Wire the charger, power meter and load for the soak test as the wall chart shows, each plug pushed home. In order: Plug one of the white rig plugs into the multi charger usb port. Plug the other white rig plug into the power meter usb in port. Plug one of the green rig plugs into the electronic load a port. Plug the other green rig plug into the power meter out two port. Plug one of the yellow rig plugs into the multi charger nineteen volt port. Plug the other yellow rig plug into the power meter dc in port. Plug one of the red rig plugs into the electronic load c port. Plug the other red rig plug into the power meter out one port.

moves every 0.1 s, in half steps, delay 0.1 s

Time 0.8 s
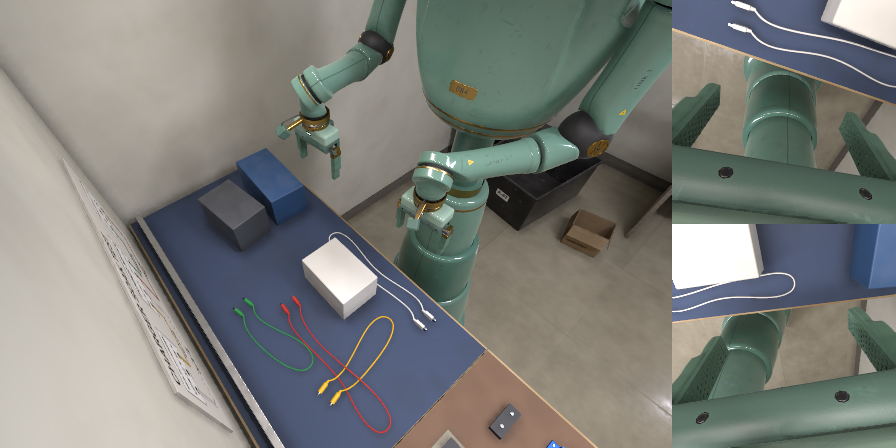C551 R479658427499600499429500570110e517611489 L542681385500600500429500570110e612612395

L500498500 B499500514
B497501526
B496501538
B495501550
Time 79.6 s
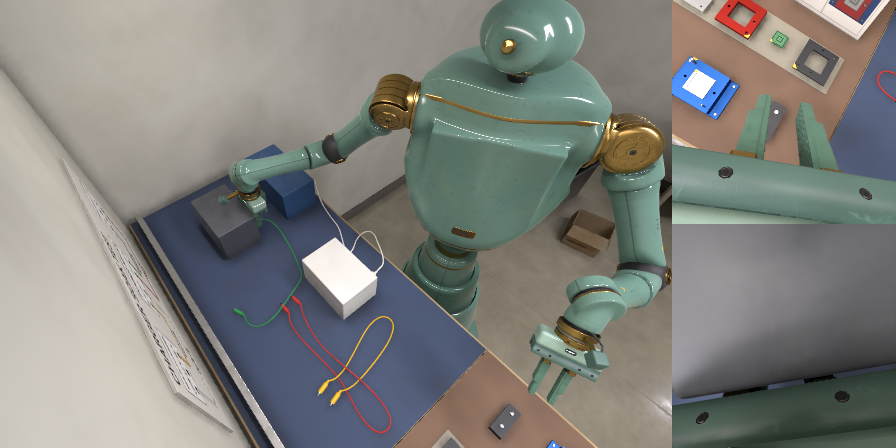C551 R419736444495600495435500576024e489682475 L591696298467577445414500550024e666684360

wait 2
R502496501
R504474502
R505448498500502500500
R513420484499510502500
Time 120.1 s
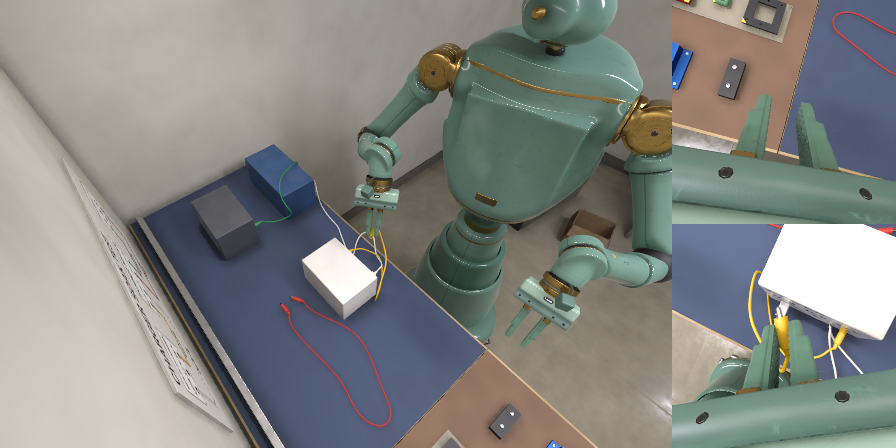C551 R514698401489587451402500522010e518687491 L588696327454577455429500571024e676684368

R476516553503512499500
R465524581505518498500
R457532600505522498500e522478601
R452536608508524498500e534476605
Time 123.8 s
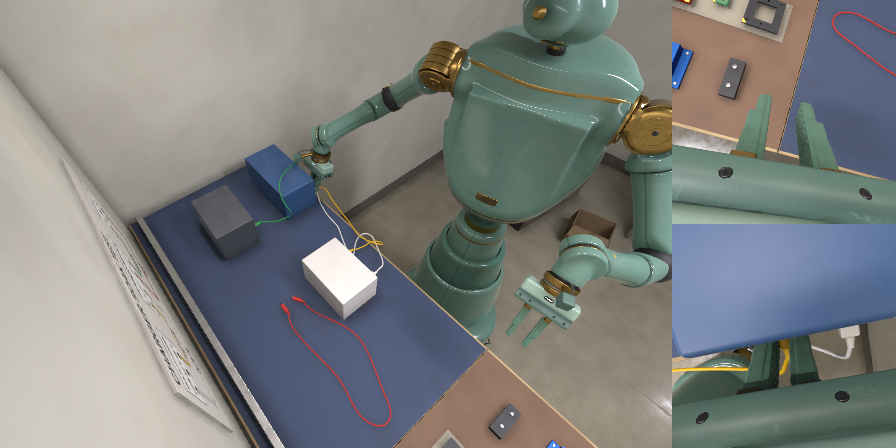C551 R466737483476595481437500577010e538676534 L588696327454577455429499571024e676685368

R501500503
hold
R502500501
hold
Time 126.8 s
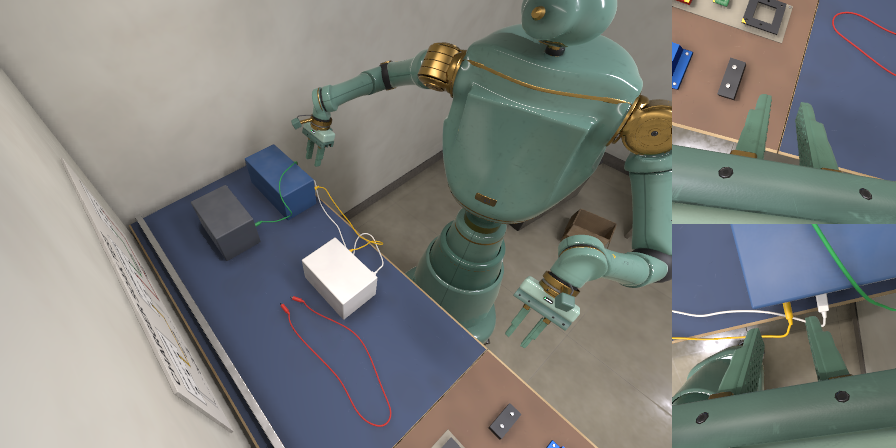C551 R468704485475595481437500578039e534661545 L587696327454577455429500571024e676684368

hold
B501500500
B506498500
B514495500
B521493500
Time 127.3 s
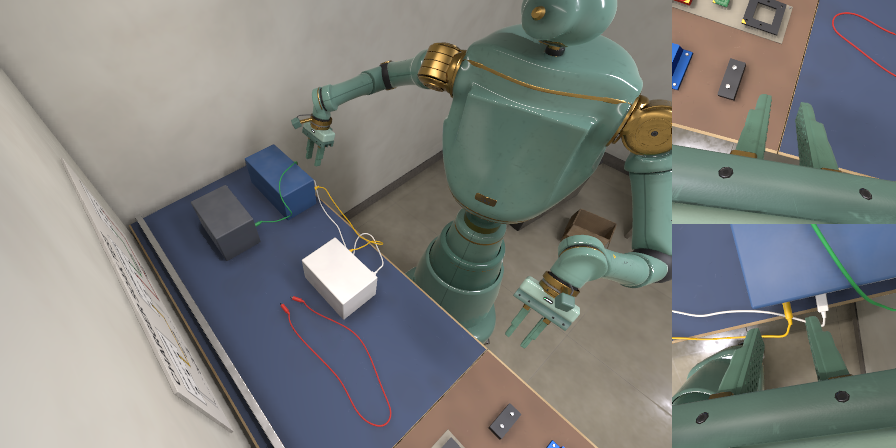C551 R467704485475595480437500578039e533661544 L587696326454576455429499571024e675684367

B526492500
B529491501
B530490501
B530490500
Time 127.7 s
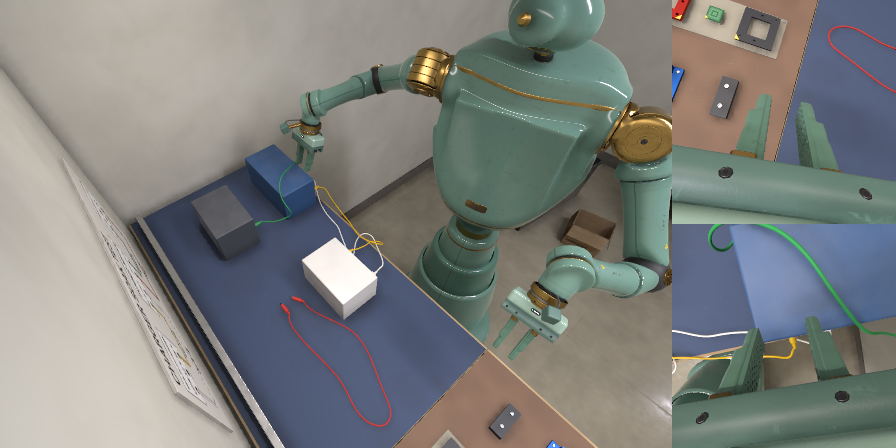C551 R460704479475595481437500578039e525661538 L579696320454577455429500571024e666685361

B528491500
B524492500
B518494500
B511497500
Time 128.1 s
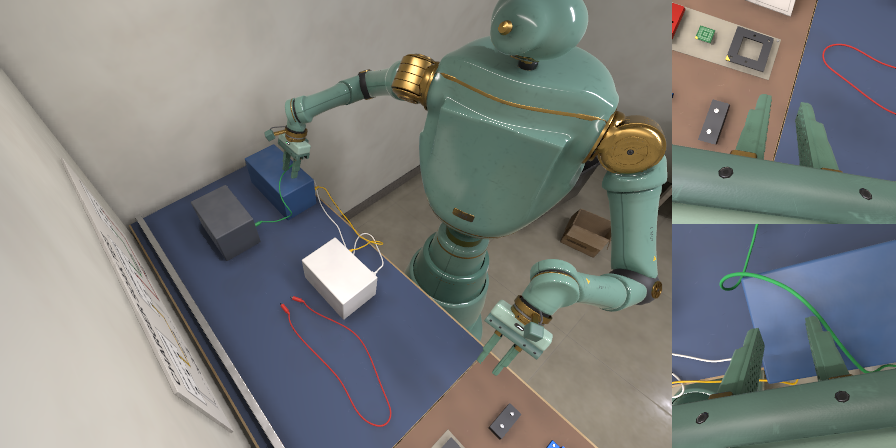C551 R448704470476595481437500578039e515660530 L568696312455577455429500571024e657684353

hold
hold
hold
hold
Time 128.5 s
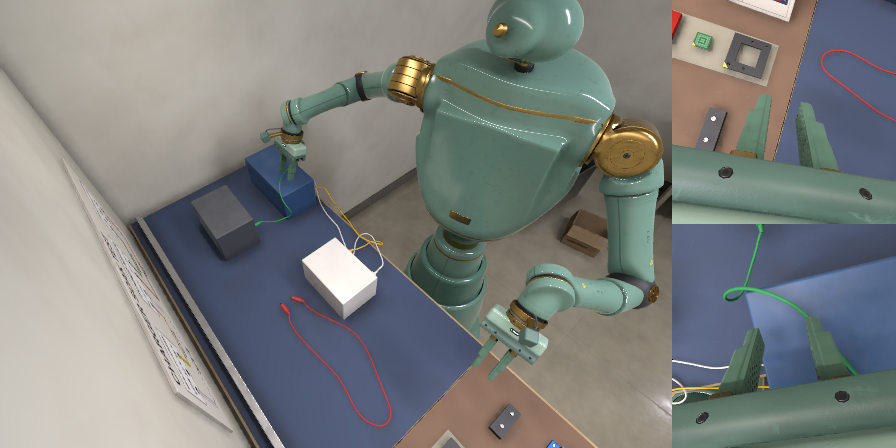C551 R446704468475595481437500578039e512660528 L566696310454577455429500571024e654684351

hold
hold
R502500501
hold
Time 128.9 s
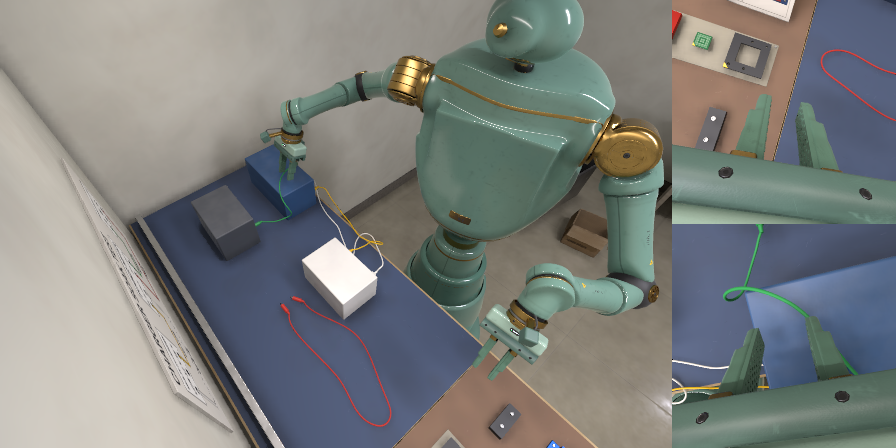C551 R446704468475595481437500578039e512660528 L566696310454577455429500571024e654685351

hold
hold
Re503510495
Re511536481
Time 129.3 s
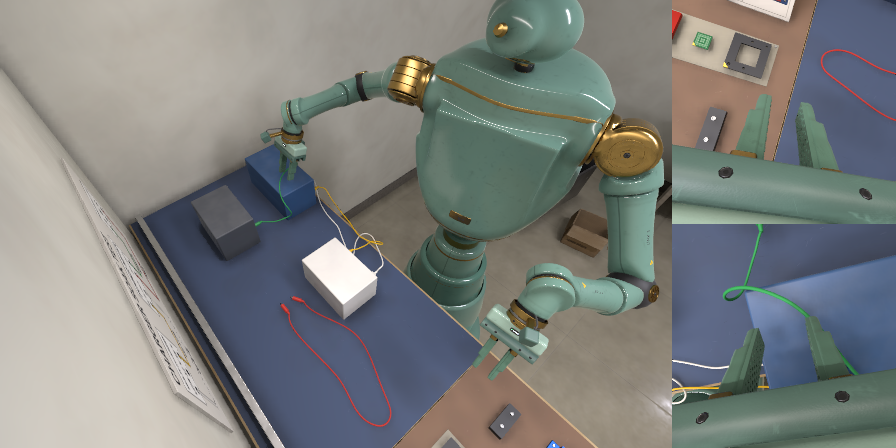C551 R446704469475595481437500578039e513661528 L566696310454577455429500571024e654684351

Re515556467
Re516564458
Re515562451
Re513558448
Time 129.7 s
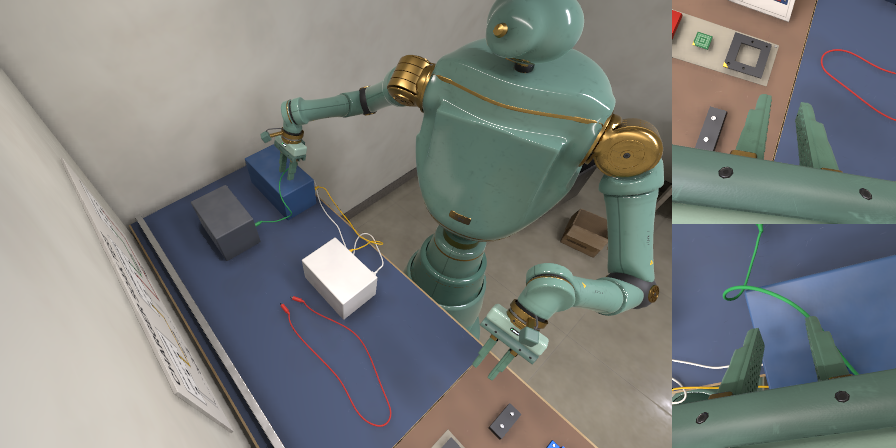C551 R446704469475595480437500578039e515671522 L566696310454577455429500571024e654685351

Re508538464
hold
hold
R503508474503512499500
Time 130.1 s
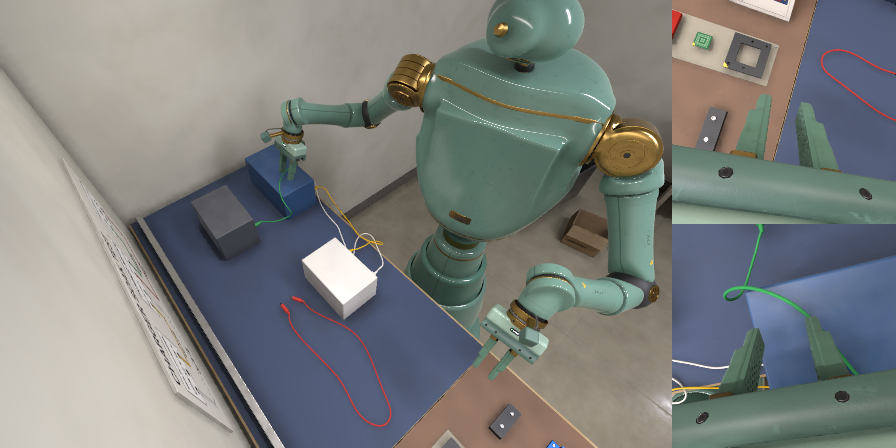C551 R446704468475595480437500578039e517679515 L566696310454577455429500571024e655684352

R507516445503526499500
R509518416502540496500e461510467
R510520398502548496500e444512452
R512526386502552496500e436514433
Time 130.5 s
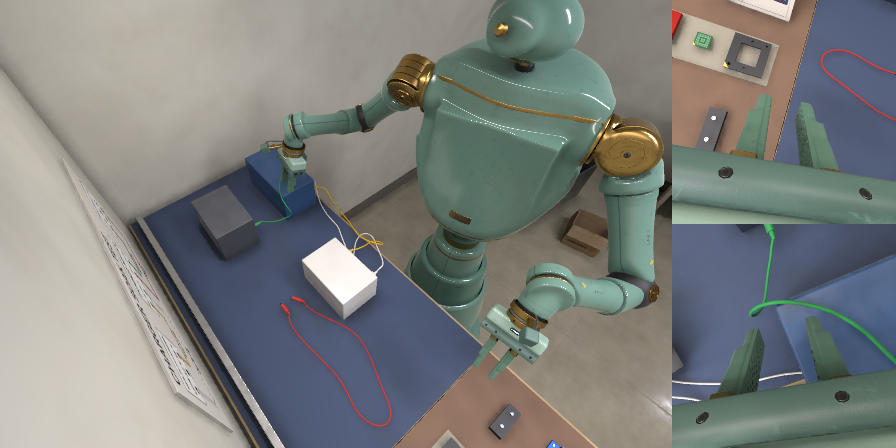C551 R448708455474596487455499589039e512680511 L566696310454577455429500571024e654684352

R514530382500554496500e439518415
R515532385500554496500e453526397
R513534389500554496500e472532384
R511534388498554495500
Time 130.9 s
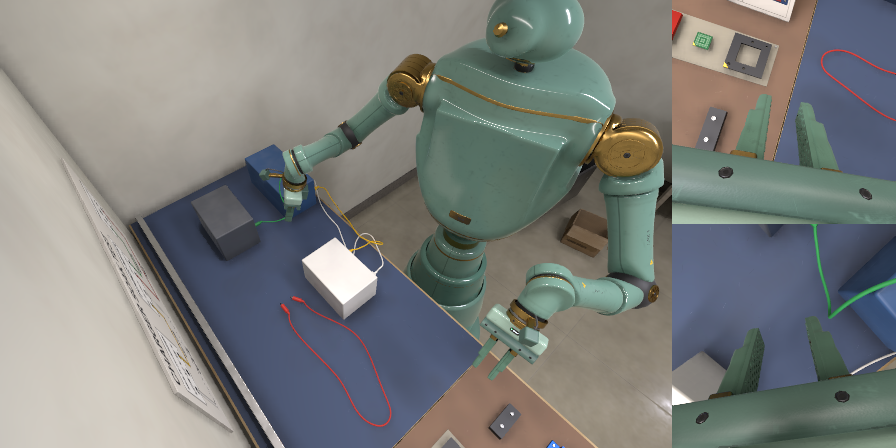C551 R450714431474597500493498600039e500684494 L566696310454577455429500571024e654684351

R509532382497554496500
R503528377497554496500
R499526368496554495500
R497524364496554495500
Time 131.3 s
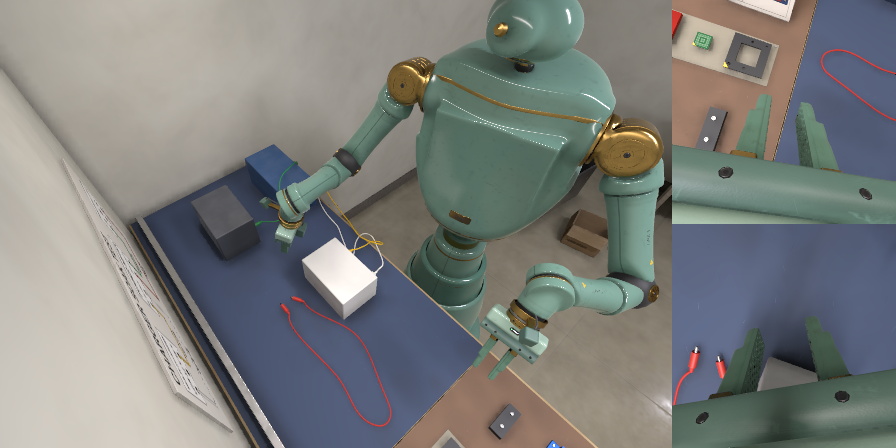C551 R451721406479597509533499595039e498688465 L566696310454577455429500571024e654684352

R501524368496554495500
R521534391495552497500
R540546417494546499500
R537556452496532500500
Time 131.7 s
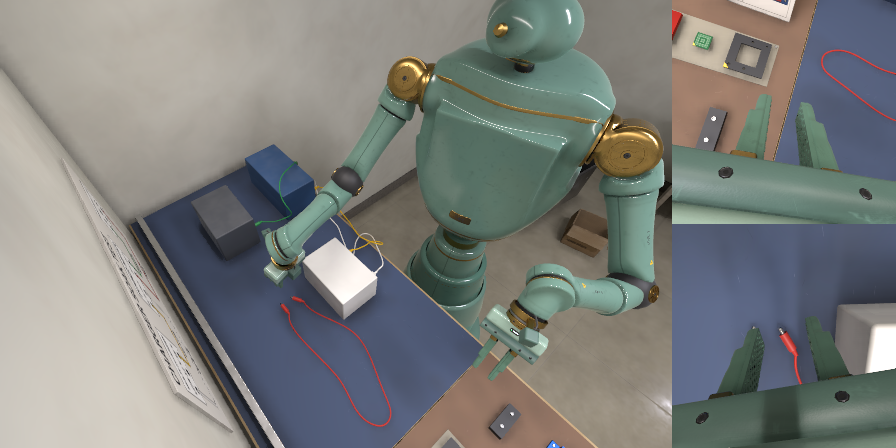C551 R453727381486598514566498575039e497682437 L566696310454577455429500571024e654684352

R522556476496518498500
R509538491
hold
R504502500497500501500
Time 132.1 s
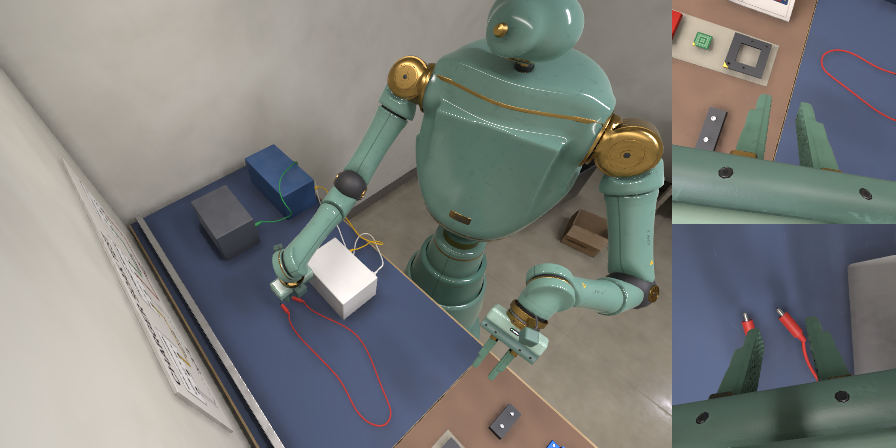C551 R456736376488598514574499567039e500680431 L566696310454577455429500571024e655684352

hold
hold
hold
hold
R503518499
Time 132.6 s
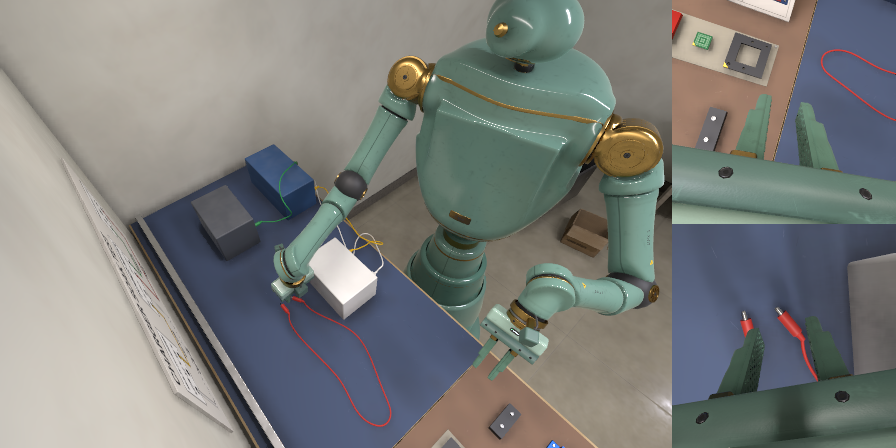C551 R457736376488598513574500567039e500681431 L566696310454577455429500571024e655684352

R505536498500498500500
R503542499
R502536501
R502520501
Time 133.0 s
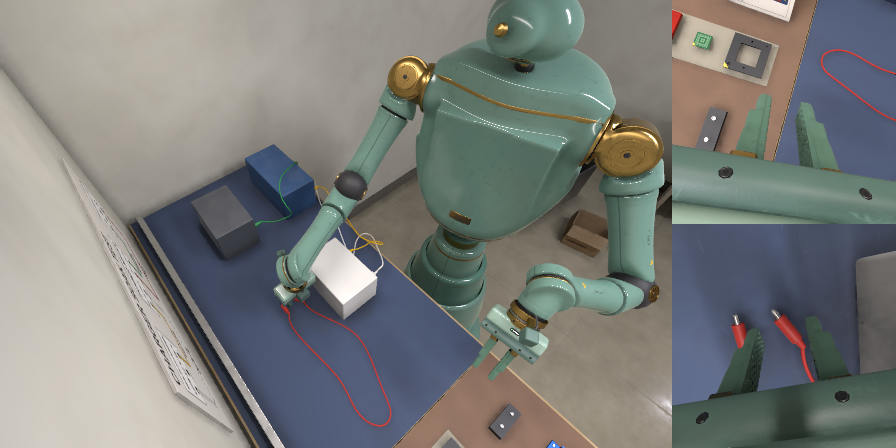C551 R457743375488598514574500568039e500680431 L566696310454577455429500571024e655684352

hold
R500500500
hold
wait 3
R500498500500500500461
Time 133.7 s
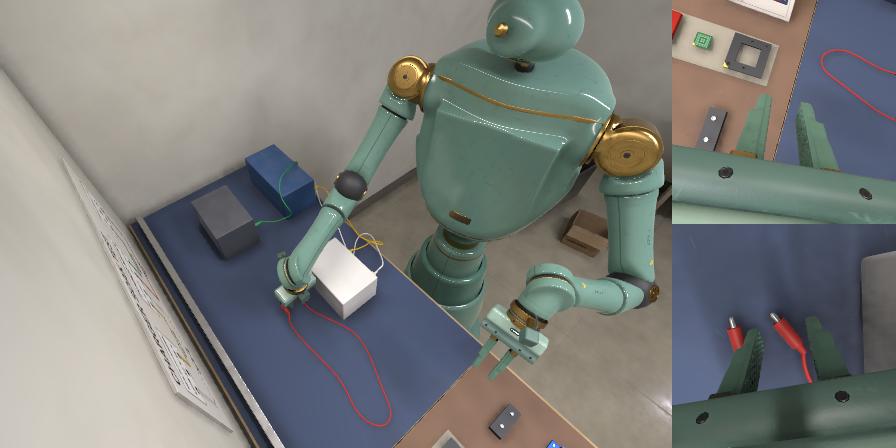C551 R457745375488598513574500568039e500680430 L566696310454577455429500571024e655684352

hold
hold
R502500501
hold
